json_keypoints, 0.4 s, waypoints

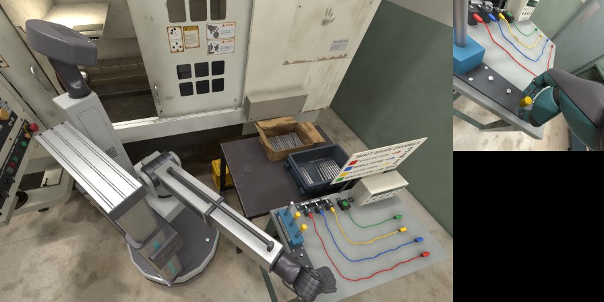R 110 -762 109, 0 1 -100, 81 -59 -1, 29, tips 15 26 122, 24 69 123, 7 69 123, -9 31 78, -18 32 70. Base. Camera -235 -573 1020, 53 38 -76, 62 -79 3
{"arm": {"points": [110.3, -763.3, 228.7, 90.6, -748.1, 108.9, 129.8, -776.8, 108.6], "thumb": [15.3, 25.7, 122.1], "index": [23.8, 69.3, 122.6], "middle": [6.5, 69.3, 122.9], "ring": [-9.1, 31.3, 78.5], "little": [-18.2, 32.1, 70.4]}, "base": [0.0, 0.0, 0.000]}

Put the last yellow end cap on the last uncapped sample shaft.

{"arm": {"points": [110.4, -763.3, 229.0, 94.2, -750.8, 109.1, 126.3, -774.3, 108.9], "thumb": [15.3, 30.2, 122.1], "index": [23.8, 66.3, 122.6], "middle": [6.5, 64.8, 122.9], "ring": [-8.8, 30.8, 77.4], "little": [-17.4, 32.2, 70.9]}}
